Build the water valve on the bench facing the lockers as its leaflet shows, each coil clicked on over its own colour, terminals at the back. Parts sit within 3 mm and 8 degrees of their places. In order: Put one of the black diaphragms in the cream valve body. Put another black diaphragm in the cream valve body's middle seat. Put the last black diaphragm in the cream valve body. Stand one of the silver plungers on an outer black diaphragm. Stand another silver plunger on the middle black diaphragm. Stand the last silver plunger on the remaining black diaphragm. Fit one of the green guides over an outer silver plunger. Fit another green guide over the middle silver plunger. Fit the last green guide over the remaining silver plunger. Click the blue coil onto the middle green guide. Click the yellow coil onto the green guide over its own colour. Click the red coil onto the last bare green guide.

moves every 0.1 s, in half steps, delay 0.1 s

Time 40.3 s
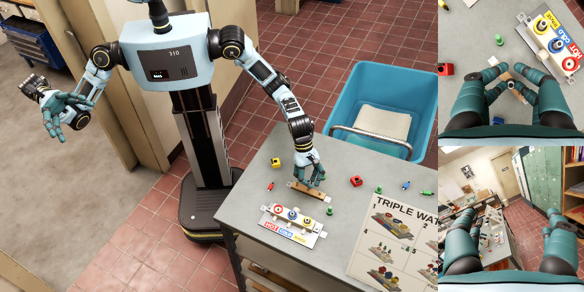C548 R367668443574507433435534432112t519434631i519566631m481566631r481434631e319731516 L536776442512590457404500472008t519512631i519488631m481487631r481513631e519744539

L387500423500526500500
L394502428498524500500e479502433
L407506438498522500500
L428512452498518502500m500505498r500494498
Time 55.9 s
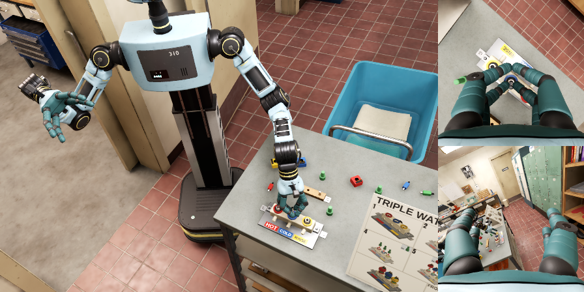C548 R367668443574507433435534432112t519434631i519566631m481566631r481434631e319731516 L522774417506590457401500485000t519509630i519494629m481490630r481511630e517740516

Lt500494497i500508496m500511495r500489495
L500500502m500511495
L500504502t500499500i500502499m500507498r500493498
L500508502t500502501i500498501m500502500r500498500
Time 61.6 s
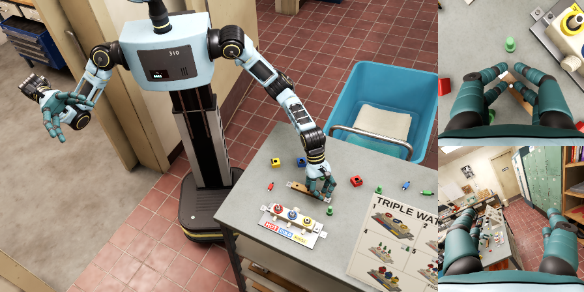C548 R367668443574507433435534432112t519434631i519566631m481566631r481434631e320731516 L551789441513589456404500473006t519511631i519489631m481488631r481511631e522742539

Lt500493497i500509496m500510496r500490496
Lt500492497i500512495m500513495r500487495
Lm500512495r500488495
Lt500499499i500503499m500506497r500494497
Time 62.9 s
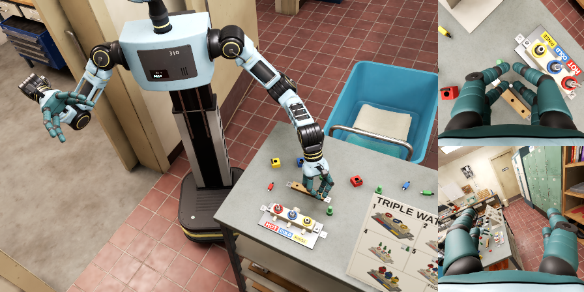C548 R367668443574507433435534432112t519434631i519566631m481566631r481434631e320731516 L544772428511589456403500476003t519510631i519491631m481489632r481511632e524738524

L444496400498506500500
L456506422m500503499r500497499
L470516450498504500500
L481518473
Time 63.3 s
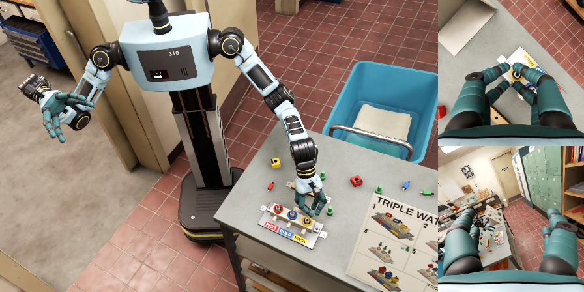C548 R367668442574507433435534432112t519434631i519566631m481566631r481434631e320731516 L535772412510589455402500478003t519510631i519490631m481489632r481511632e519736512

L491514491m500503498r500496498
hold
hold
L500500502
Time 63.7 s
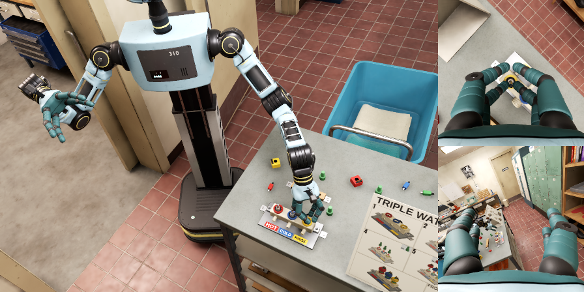C548 R367668443574507433435534432112t519434631i519566631m481566631r481434631e320731516 L534774410509589455402500479003t519510631i519490631m481489631r481510631e518736511

Lm500504499r500496499
hold
L499500504
L501504504
L501508504m500505498
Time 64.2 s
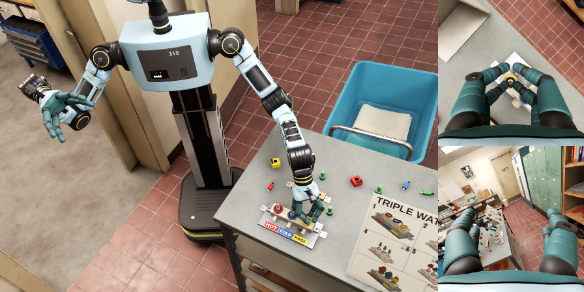C548 R367668443574507433435534432112t519434631i519566631m481566631r481434631e320731516 L534775410509589455402500479003t519510631i519490631m481489631r481510631e518736511

L502510502
L500514502r500496498
L500516502
L500514502
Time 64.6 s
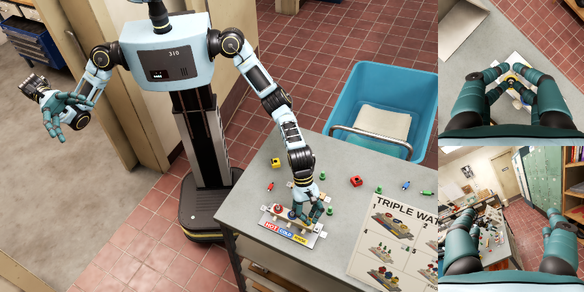C548 R367668443574507433435534432112t519434631i519566631m481566631r481434631e320731516 L534777410509589455402500479003t519510631i519490631m481490631r481510631e517736511

L499512504t500506500i500494501m500499499r500502499
L499508504t500508500i500492501m500496499r500505499
Lt500506500m500494499r500506499
Li500496500m500494500
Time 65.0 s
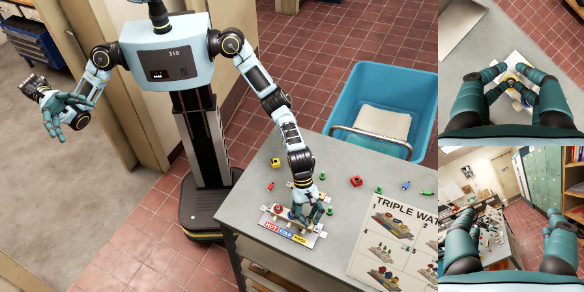C548 R367668443574507433435534432112t519434631i519566631m481566631r481434631e320731516 L534779410509589455402500479016t519517631i519484632m481487630r481514630e517737511

Lr500503501
Lr500502501
hold
hold
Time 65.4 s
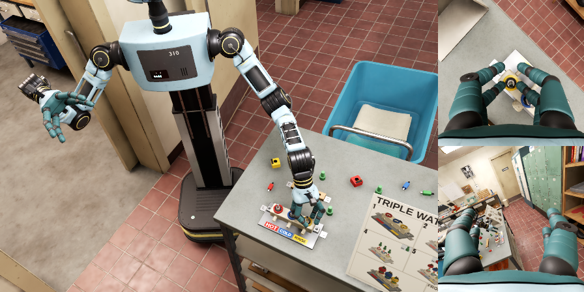C548 R367668443574507433435534432112t519434631i519566631m481566631r481434631e320731516 L534779410509589455402500479018t519517631i519483631m481483631r481517631e517737511

hold
hold
L502480502500498500500t500505500i500495500m500495501r500505500
L509460505500496500500
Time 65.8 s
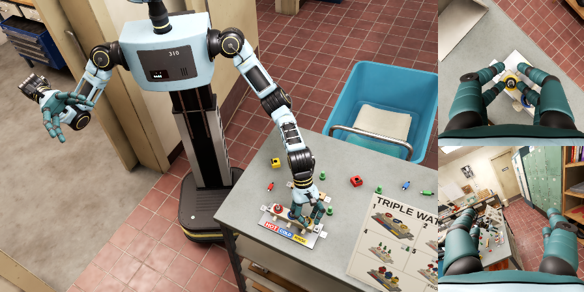C548 R367668443574507433435534432112t519434631i519566631m481566631r481434631e320731516 L534778410509589455402500479020t519518631i519482631m481482631r481518631e517737511

L540446519498490500500
L572446536494484499500
L604458552494478499500
L621472560492476497500
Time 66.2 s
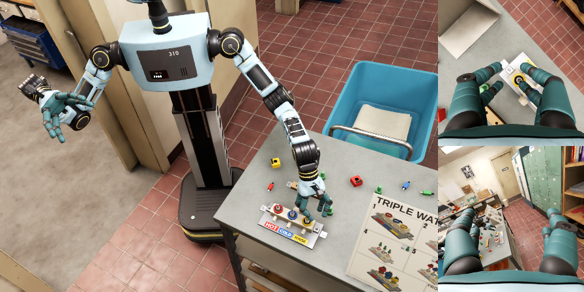C548 R367668442574507433435534432112t519434631i519566631m481566631r481434631e320731516 L543770414513588454404499472028t519522631i519478631m481478631r481522631e521735514

L631482563494474497500e540486546
L633490566494474497500
L633494566495472495500
L633498566493472495500
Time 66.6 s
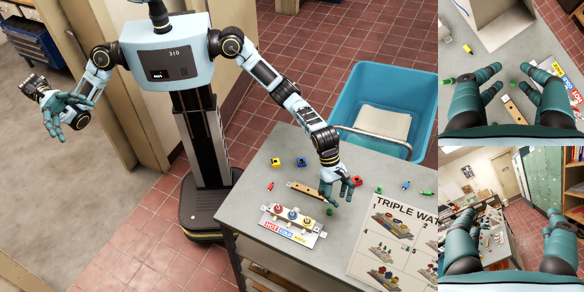C548 R367668443574507433435534432112t519434631i519566631m481566631r481434631e320731516 L565768424520586453409499459028t519522631i519478631m481478631r481522631e527733522

L633502566493472495500
L633506566493474495500
L631516565495474493500
L625524563495474493500
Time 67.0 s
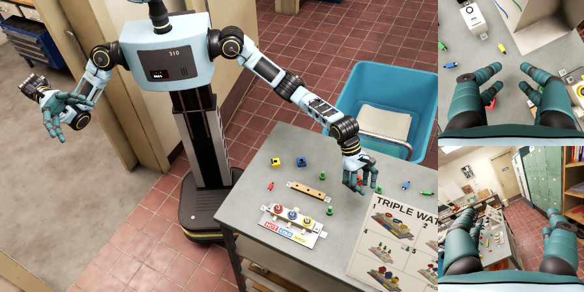C548 R367668443574507433435534432112t519434631i519566631m481566631r481434631e320731516 L587769435529583453416499446028t519522631i519478631m481478631r481522631e531731525

L608538554495474493500
L587548546497478496500
L554550531497484496500
L528544518499488496500
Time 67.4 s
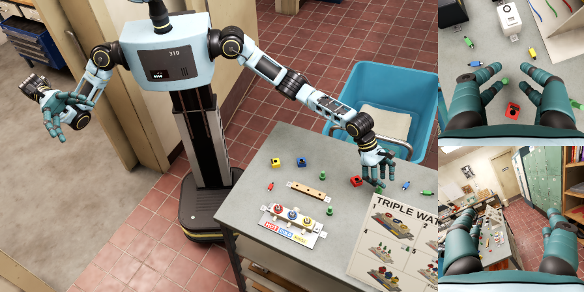C548 R367668443574507433435534432112t519434631i519566631m481566631r481434631e320731516 L603776442537582455423499436028t519522631i519478631m481478631r481522631e532729525

L509530509
hold
hold
L498500502500500500500
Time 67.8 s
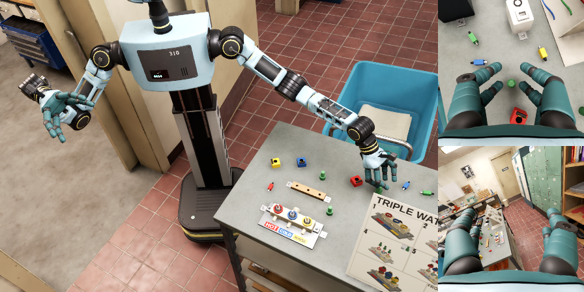C548 R367668443574507433435534432112t519434631i519566631m481566631r481434631e320731516 L604780443539581456425500434028t519522631i519478631m481478631r481522631e532730524

hold
hold
L500508500
L498518498
L498528498
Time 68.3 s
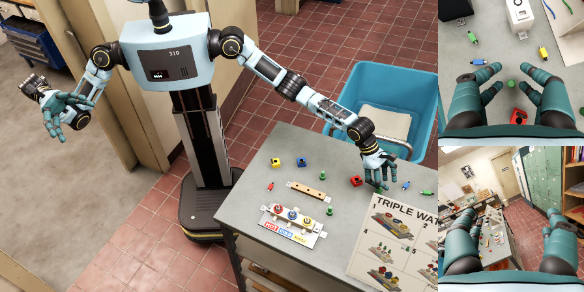C548 R367668443574507433435534432112t519434631i519566631m481566631r481434631e320731516 L604782443539581456425500434028t519522631i519478631m481478631r481522631e531730523

L498532500t500494500i500506500m500506500r500494500
L498528502r500490500
L500520502t500494500i500506500m500506500r500495500
Lt500494500i500506500m500506500r500495500
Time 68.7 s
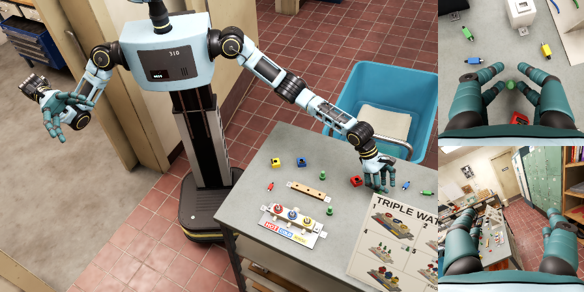C548 R367668442574507433435534432112t519434631i519566631m481566631r481434631e320731516 L604786442539581456425500434017t519517631i519483631m481483631r481516631e531730521

Lt500497499i500505499m500505499r500497499
L498500502t500493497i500510496m500510496r500490496
Lt500498499i500503499m500504499r500497499
Lt500495498i500507497m500509496r500492497
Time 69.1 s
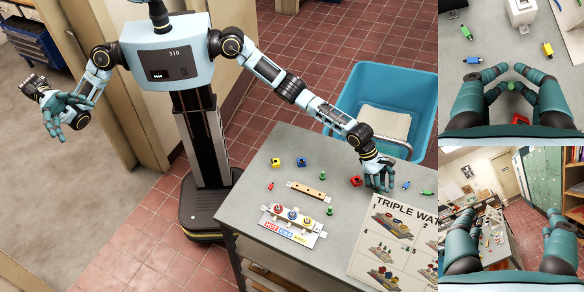C548 R367668443574507433435534432112t519434631i519566631m481566631r481434631e320731516 L605787442539581456425500434004t519510630i519491629m481487631r481513630e531730521

Lt500493498i500510496m500514494r500486495
Lt500492497i500512495m500516493r500484494
Li500509496
L498498504t500505502i500493503m500500501r500499501
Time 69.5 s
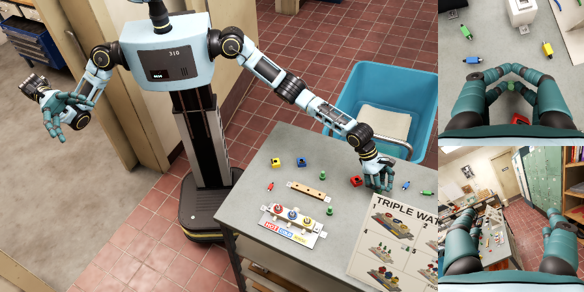C548 R367668443574507433435534432112t519434631i519566631m481566631r481434631e320731516 L605787442539581456425500434000t519507629i519495628m481488630r481512631e531730521

hold
hold
Lt500502501m500502500
hold
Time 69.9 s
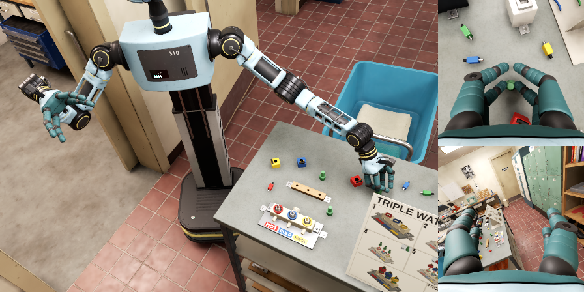C548 R367668443574507433435534432112t519434631i519566631m481566631r481434631e320731516 L604787442539581456425500434007t519512631i519488631m481486632r481513632e531730521

Lm500503499
Lr500497499
L498488502m500504499
L498472502500502500500
L488446498500504500500r500496498e511496522
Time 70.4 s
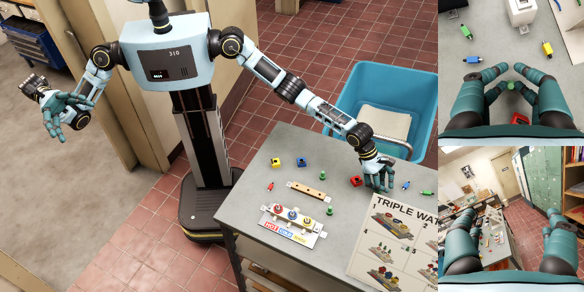C548 R367668442574507433435534432112t519434631i519566631m481566631r481434631e320731516 L604786442539581456425500434008t519512631i519488631m481487632r481514632e531730522

L475422493500508500500m500504498
L450410481498512500500
L425412468498514500500
L404426459500516500500m500505498r500496498
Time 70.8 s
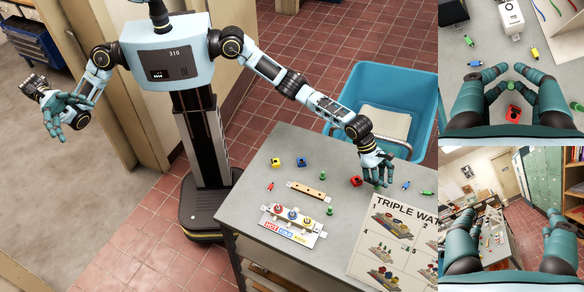C548 R367668443574507433435534432112t519434631i519566631m481566631r481434631e320731516 L598773440537581454422500438008t519512631i519488631m481487631r481513631e532731527

L389442451500516500500r500495498
L382458448500516500500
L378468448500516502500
L376476448500516502500m500505498e480516485
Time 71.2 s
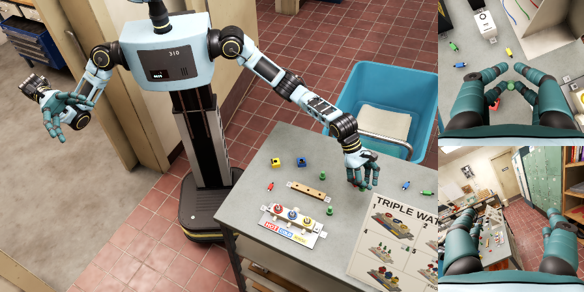C548 R367668442574507433435534432112t519434631i519566631m481566631r481434631e320731516 L580765431533581451417501445008t519512631i519488631m481487631r481513631e529734527

L374482447500516502500e478514481
L372488445498516502500r500494498e475514475
L374492445498516500500m500506498
L374496445498516500500
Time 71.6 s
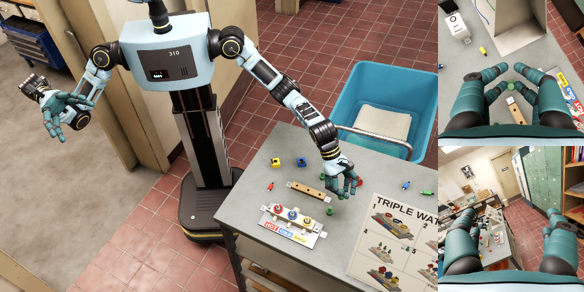C548 R367668443574507433435534432112t519434631i519566631m481566631r481434631e320731516 L560763422529581449412500452008t519512631i519488631m481487631r481513631e525736523

L376498446500516500500
L385504451500516502500
L399508457500514502500r500493498
L424512468
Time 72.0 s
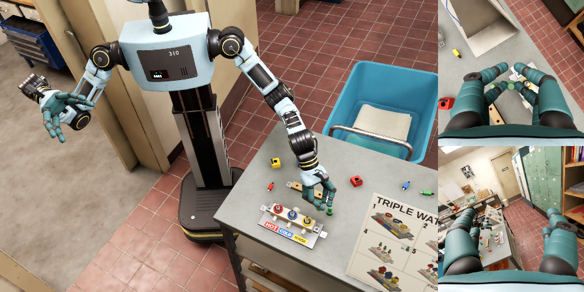C548 R367668442574507433435534432112t519434631i519566631m481566631r481434631e320731516 L541764414524581447409500459008t519512631i519488631m481487631r481513631e519738518

L448516479498508500500
L471516490m500507498
Lr500493498
L496506501
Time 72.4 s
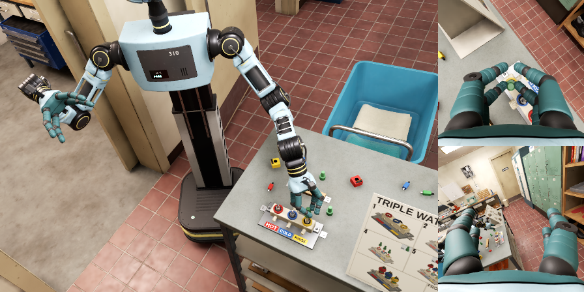C548 R367668443574507433435534432112t519434631i519566631m481566631r481434631e320731516 L534766411523581445407500462008t519512631i519488631m481487631r481513631e517739516

hold
L500500502
Lr500492497
Lm500508497
hold
L502498502
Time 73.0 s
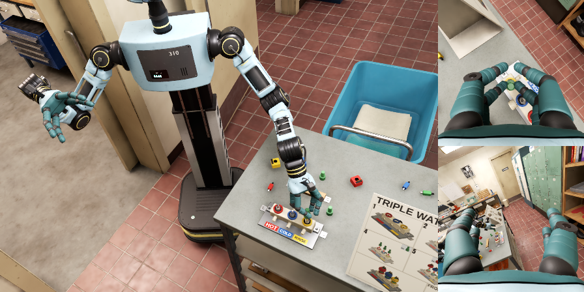C548 R367668443574507433435534432112t519434631i519566631m481566631r481434631e320731516 L534767411522581445407500463008t519512631i519488631m481487631r481513631e517740516

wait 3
L502500502m500509497
L502504502r500491497
L502510502
L500518502
L500524502m500509496
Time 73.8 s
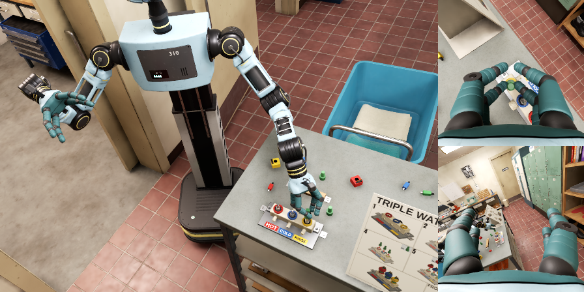C548 R367668443574507433435534432112t519434631i519566631m481566631r481434631e320731516 L535768411522581445407500463008t519512631i519488631m481487632r481513632e516740516

L500528502
L500530502r500491496e500500502
L500528502e502500502
L502524502
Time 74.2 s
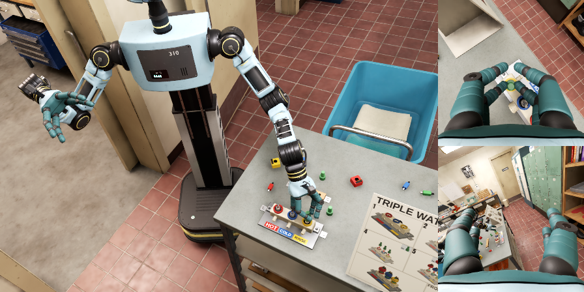C548 R367668443574507433435534432112t519434631i519566631m481566631r481434631e320731516 L535772411522581445407500463008t519512631i519488631m481487631r481513631e516740517

L501520504t500506500i500494500m500503497r500497497
L500512502t500509500i500491500m500499497r500501497
L500506502m500498497r500502497
L500502502t500504500m500497498r500503498
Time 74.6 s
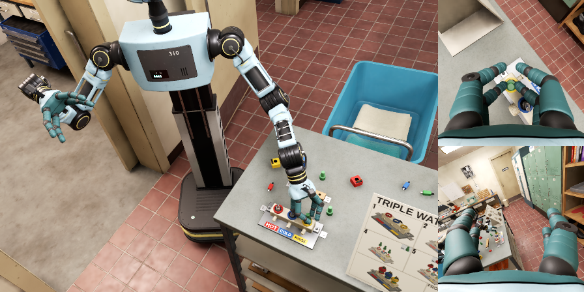C548 R367668443574507433435534432112t519434631i519566631m481566631r481434631e320731516 L535776411522581445407500463020t519518631i519482631m481486629r481514630e516740517

Lm500497500r500504500
Lm500495502r500505502
hold
Lm500496502r500503502
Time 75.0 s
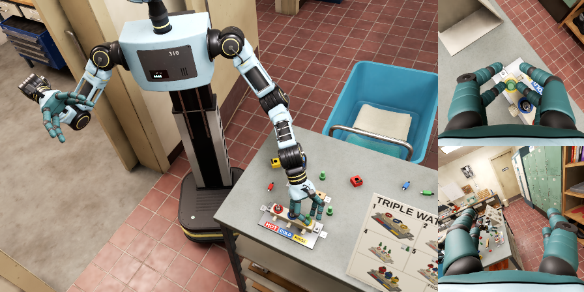C548 R367668443574507433435534432112t519434631i519566631m481566631r481434631e320731516 L535776411522581445407500463025t519521631i519479631m481481630r481519630e516741517

hold
Lm500499501
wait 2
L502480502502500502500t500502500i500498500m500498500r500502500
L507460507
L535450523506500503500
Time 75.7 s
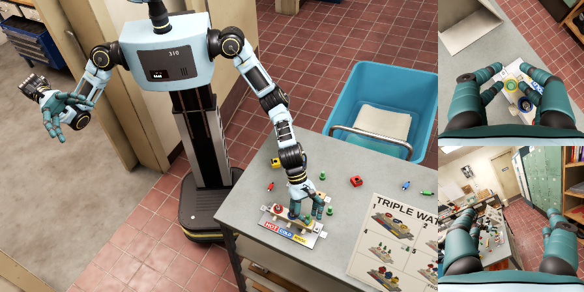C548 R367668443574507433435534432112t519434631i519566631m481566631r481434631e320731516 L535774411522581446407500462028t519522631i519478631m481478631r481521631e516740517

L567456541512498504500
L595480557513498506500
L605508564515498508500
L592538556513498506500
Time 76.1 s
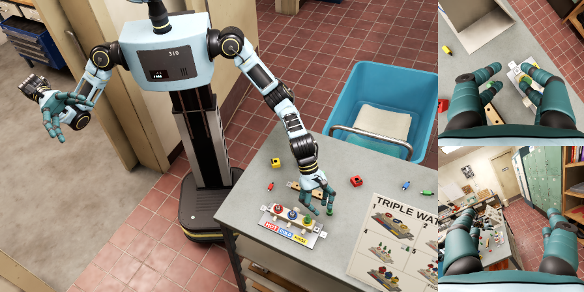C548 R367668443574507433435534432112t519434631i519566631m481566631r481434631e320731516 L548770418520585451408500462029t519523631i519477631m481478631r481522631e522737519

L569556543513498506500
L541558526
L520548515
L505530507504500501500
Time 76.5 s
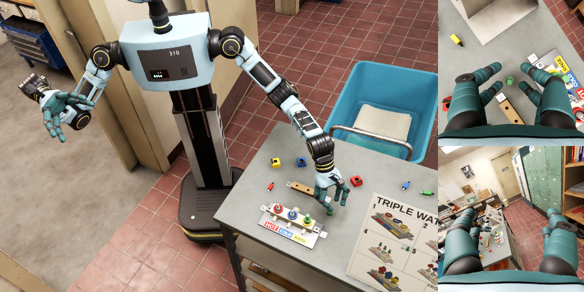C548 R367668442574507433435534432112t519434631i519566631m481566631r481434631e320731516 L557779423518588456408499461029t519523631i519477631m481478631r481522631e524736521

hold
L499504504
hold
hold
hold
